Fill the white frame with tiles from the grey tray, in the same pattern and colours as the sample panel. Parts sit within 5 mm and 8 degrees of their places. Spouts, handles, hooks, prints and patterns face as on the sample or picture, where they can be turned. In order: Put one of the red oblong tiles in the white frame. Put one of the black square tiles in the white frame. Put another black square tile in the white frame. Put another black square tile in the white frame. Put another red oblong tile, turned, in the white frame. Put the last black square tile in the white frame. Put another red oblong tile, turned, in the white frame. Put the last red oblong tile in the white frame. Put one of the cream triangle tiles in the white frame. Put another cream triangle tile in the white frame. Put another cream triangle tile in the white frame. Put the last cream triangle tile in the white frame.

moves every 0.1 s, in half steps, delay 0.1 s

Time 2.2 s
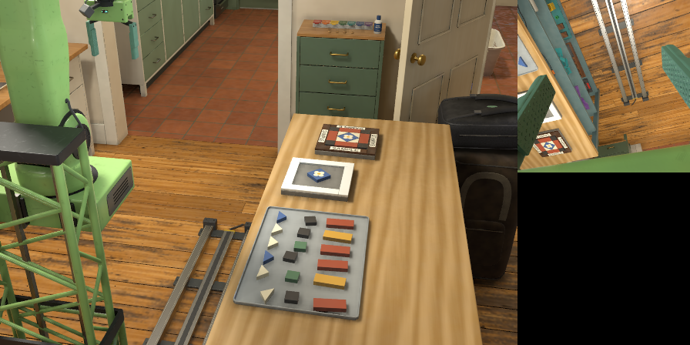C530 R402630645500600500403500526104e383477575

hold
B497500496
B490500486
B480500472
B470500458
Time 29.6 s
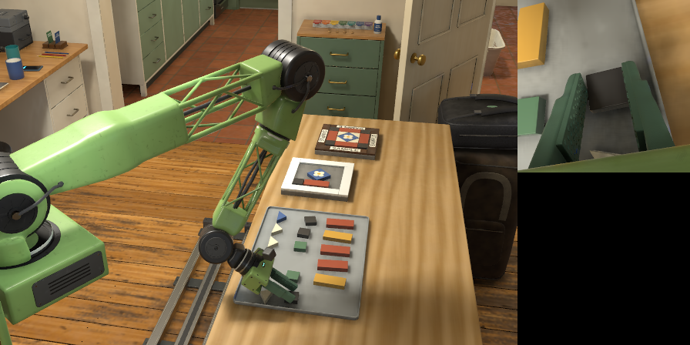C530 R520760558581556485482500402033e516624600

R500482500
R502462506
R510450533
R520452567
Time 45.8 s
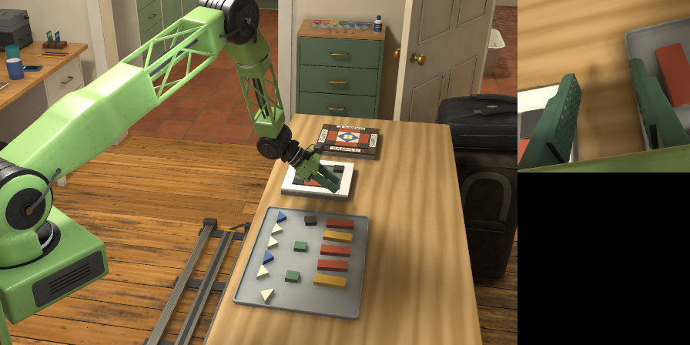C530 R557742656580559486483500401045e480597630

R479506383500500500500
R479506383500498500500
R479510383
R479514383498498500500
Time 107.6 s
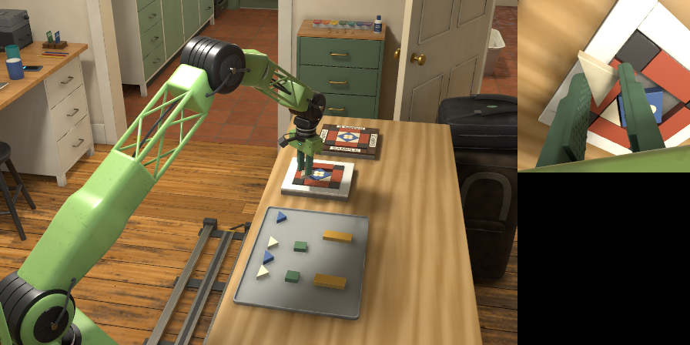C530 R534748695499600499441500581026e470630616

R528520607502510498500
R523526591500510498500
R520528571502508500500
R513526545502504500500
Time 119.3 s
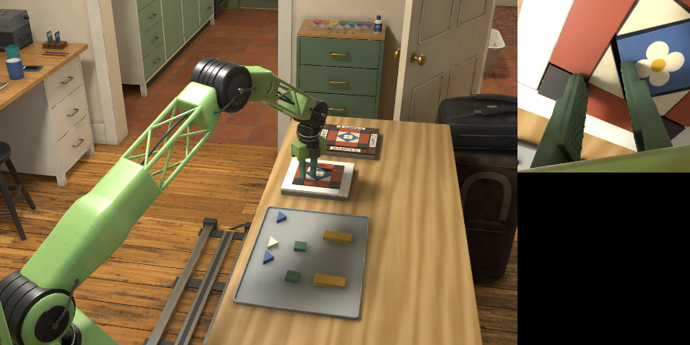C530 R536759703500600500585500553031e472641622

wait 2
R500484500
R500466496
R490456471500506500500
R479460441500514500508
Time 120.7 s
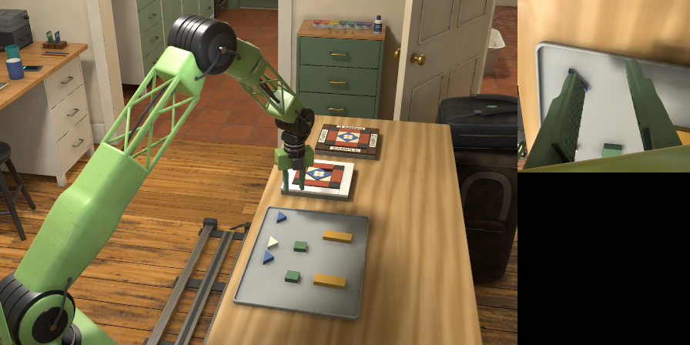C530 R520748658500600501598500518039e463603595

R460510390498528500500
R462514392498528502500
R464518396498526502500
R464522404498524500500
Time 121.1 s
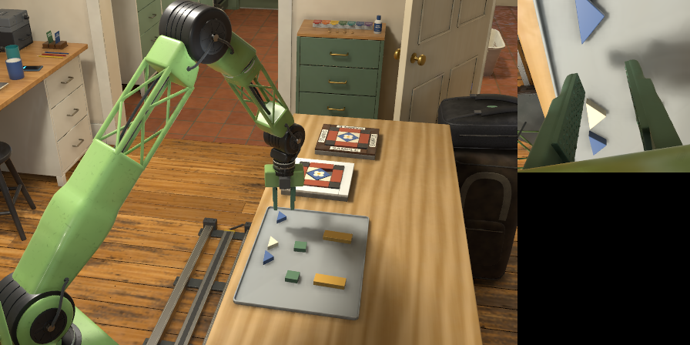C530 R512750635500600500600500497039e462594584

R471526420500520500500
R478528439500514500500
R488528463498508500500
R493524480498504500500
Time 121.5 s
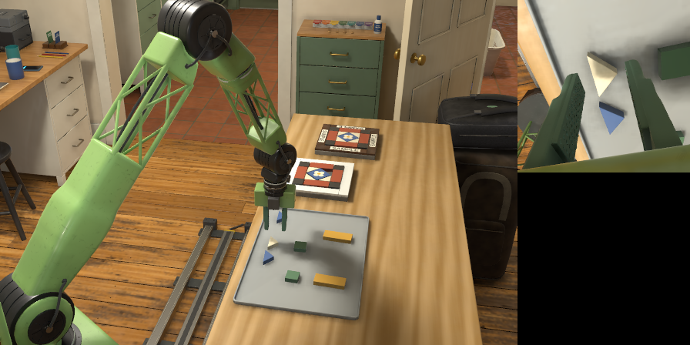C530 R506756619500600501599500484039e464592580

R496514492
hold
hold
hold
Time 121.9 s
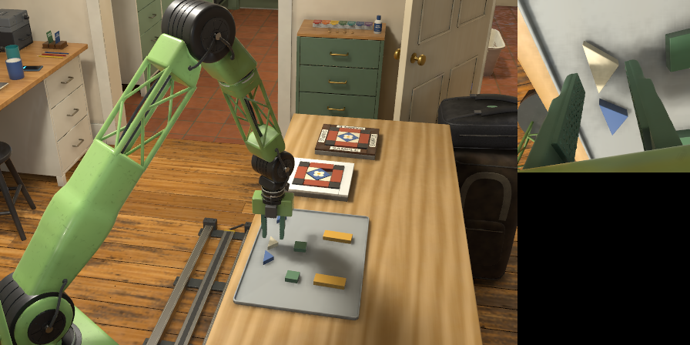C530 R506758617500600500599500483039e464593581

R502508500500502500500
R502514498
R502520498
R500520498
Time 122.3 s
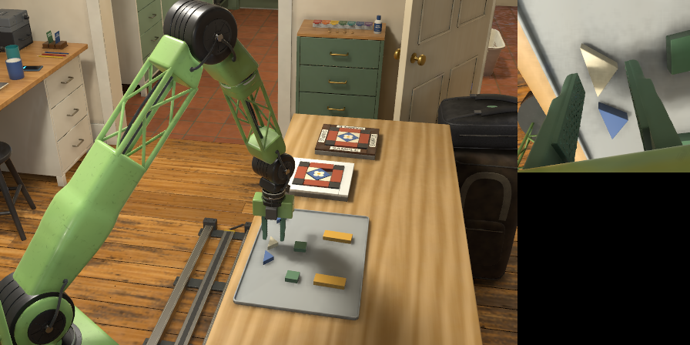C530 R506761617500600500598500482039e466595582

R500518500
R500514500
hold
hold
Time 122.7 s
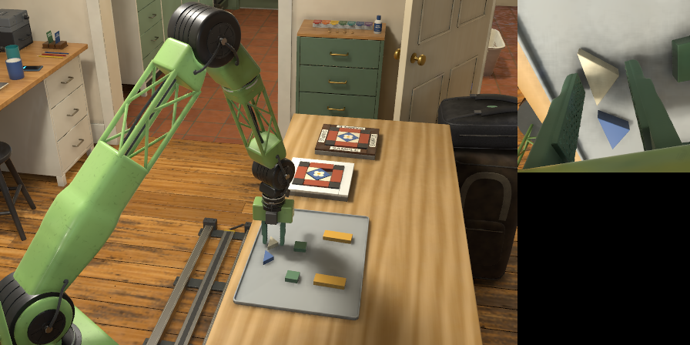C530 R506764617500600500598500482039e467597583

R500498500500500500484
hold
hold
hold
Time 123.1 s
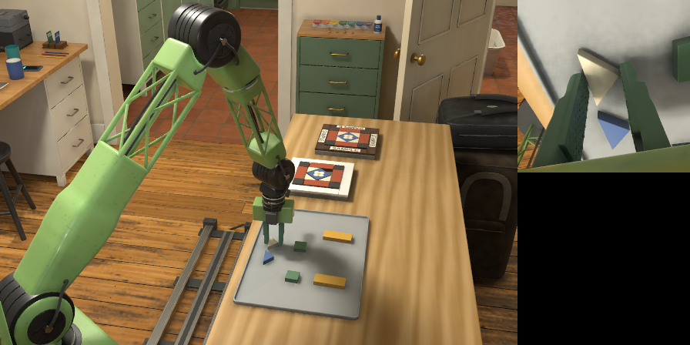C530 R506764617500600500598500482027e467597583

hold
hold
R500500500500500500495
hold
hold
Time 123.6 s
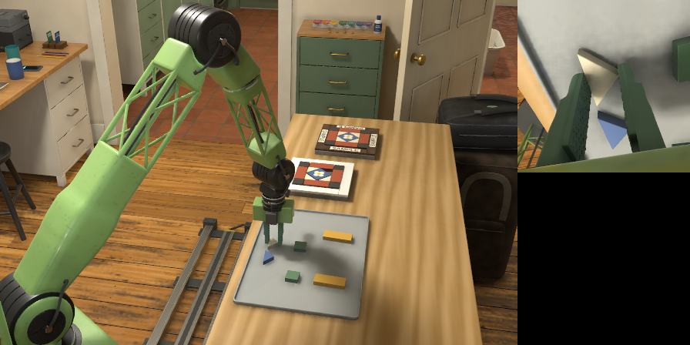C530 R506764617500600500598500482026e467597583

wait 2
R500482500
R502464506
R516452531500494500500
R532454560500486500500
R543460586500482502500
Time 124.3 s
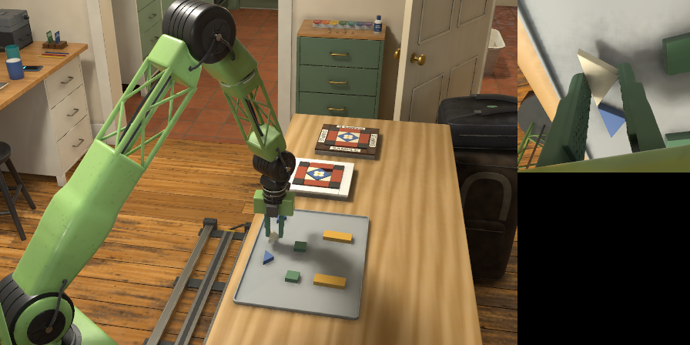C530 R508756621500600500599500485026e464594582

R550466599500478500500
R554478607500476500500
R554484609502476500500
R556488609502478500500
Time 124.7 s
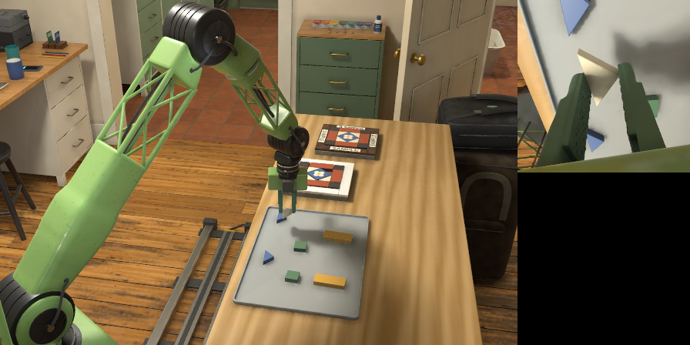C530 R519749643500600499600500502026e465601591

R556490609502478498500
R554492609502476498500
R556494609500476500500
R556498609500476500500
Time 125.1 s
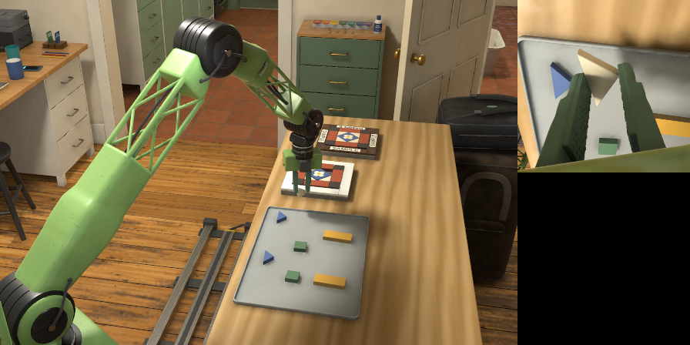C530 R531747667500600500598500519026e470614602

R556502609502476498500
R556504609502476498500
R556508607502478500500
R552514601502480500500
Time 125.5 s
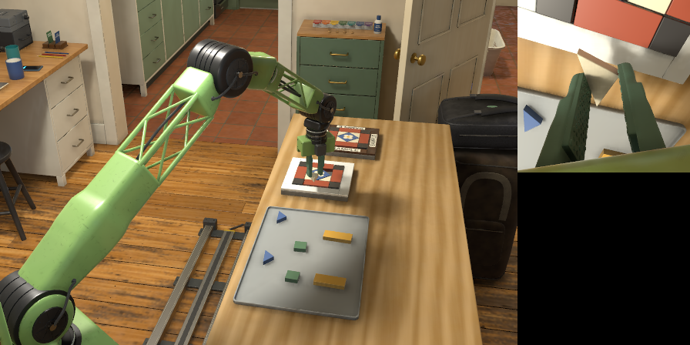C530 R543747690500600499593501537026e476635615

R547516591502480498500
R541522580502482498500
R536528568500486500500
R527530549500490500500
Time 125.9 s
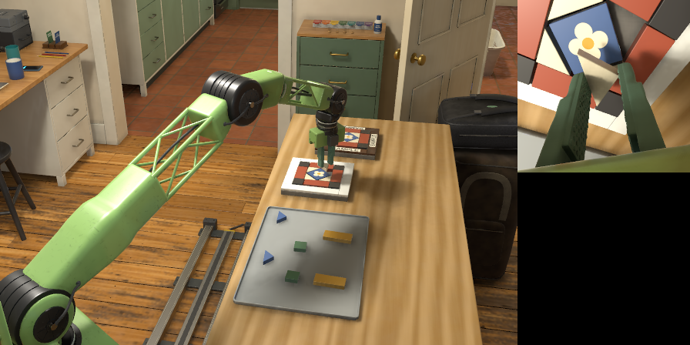C530 R553750709500600500587500549026e481660625

R516532527502494500500
R507518510
hold
hold
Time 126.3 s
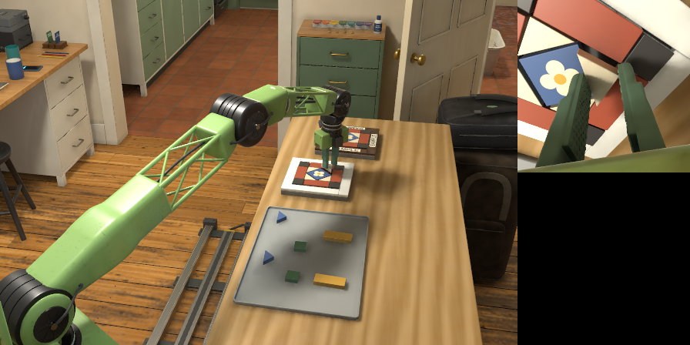C530 R556755714500600500585500553026e483668628

hold
hold
R500502500
R498504500
R498506500
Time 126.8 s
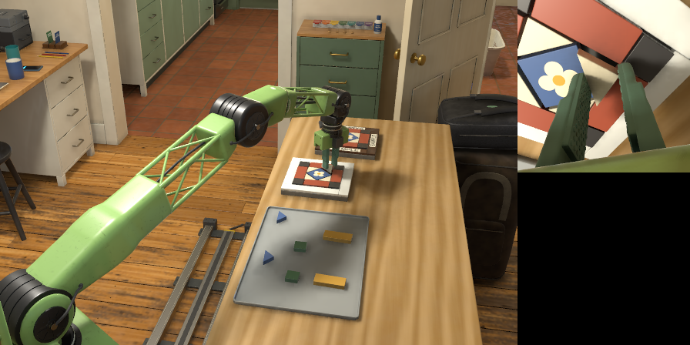C530 R555756714500600500585500553026e483668628

R500508500
R500508500
R500510500
R500508500
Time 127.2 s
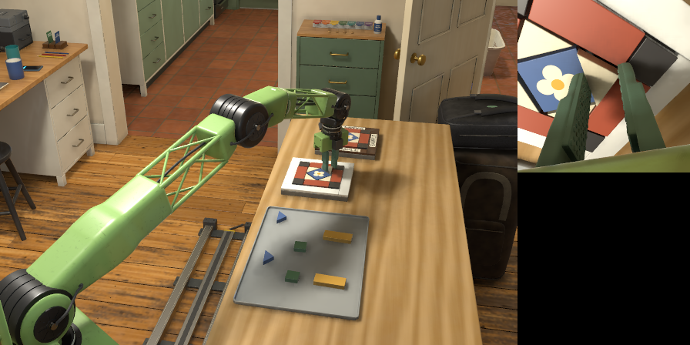C530 R555758714500600500585500553026e483669628

R500510500
R500506500
hold
hold
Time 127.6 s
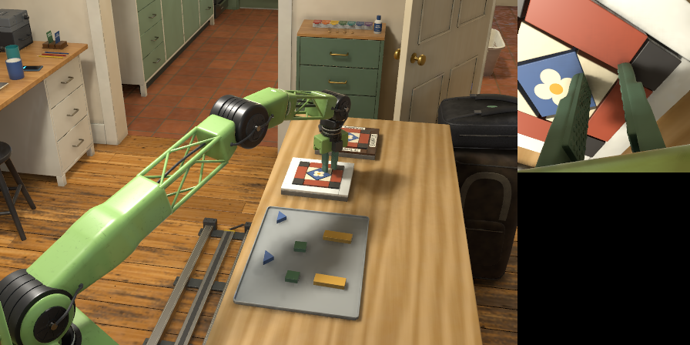C530 R555759714500600500585500553026e483670628

R500500500500500500510
R500500500500500500504
hold
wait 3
R500484500
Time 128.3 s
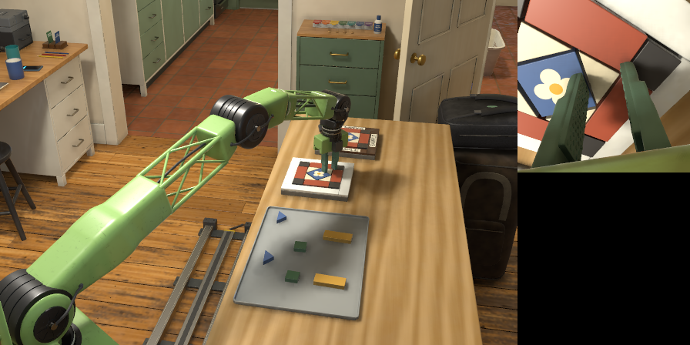C530 R555759714500600500585500553030e483670628

R500466498
R491444490
R483434479500500500540
R468426464500500500540
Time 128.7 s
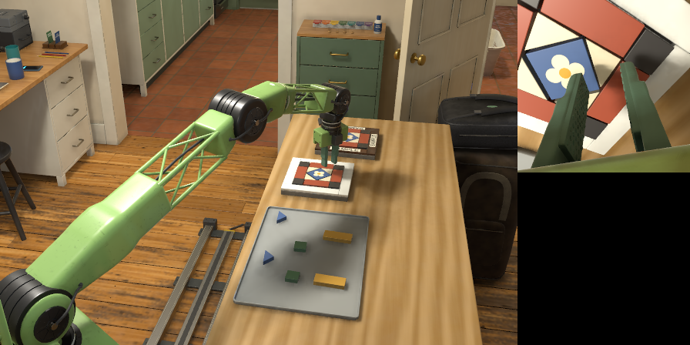C530 R554749712500600501585500553034e481660626

R459432450498500500540
R453438445498500500540
R453444445500500500540
R459450452500500500531
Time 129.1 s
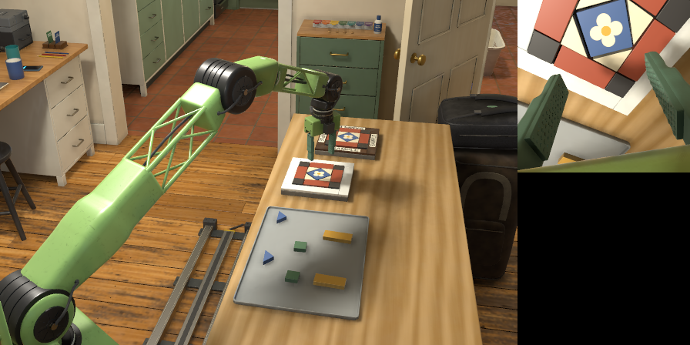C530 R544735701500600500585500553088e473635617

R468454464
R481466479
R491474488
R498486496
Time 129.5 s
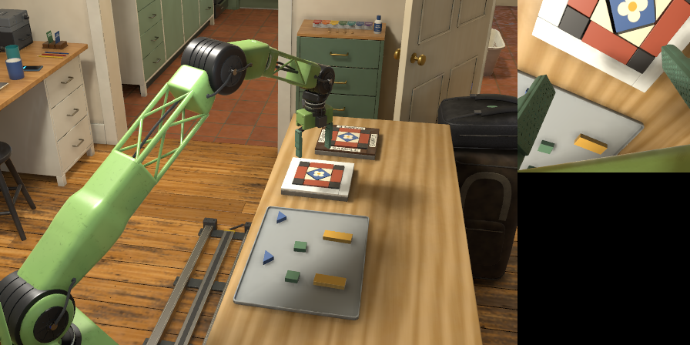C530 R539727696500600500585500553104e469624612

hold
hold
hold
hold
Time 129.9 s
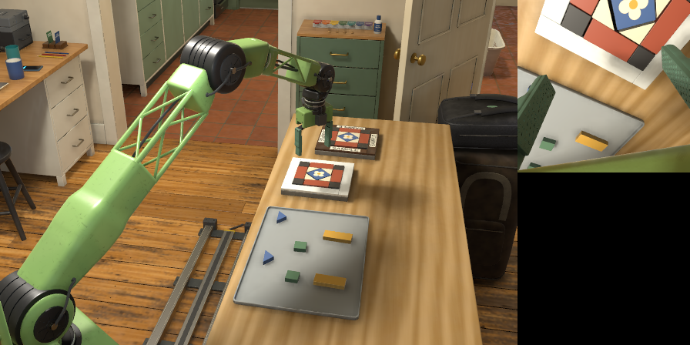C530 R539726695500600500585500553104e469624612

hold
hold
hold
hold
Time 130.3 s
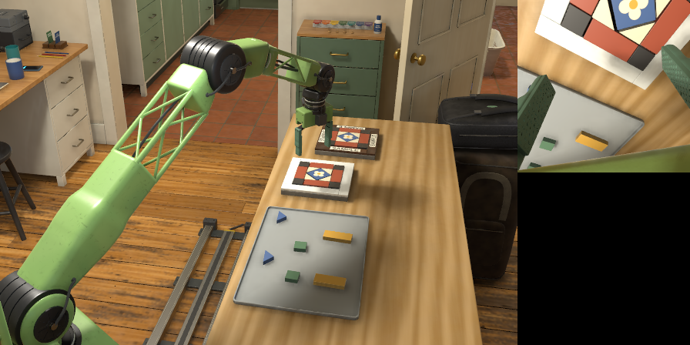C530 R539726695500600500585500553104e469624612

hold
hold
hold
hold
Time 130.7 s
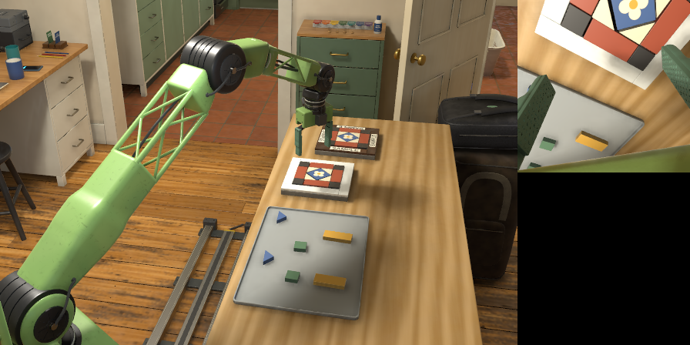C530 R539726695500600500585500553104e469624612

done
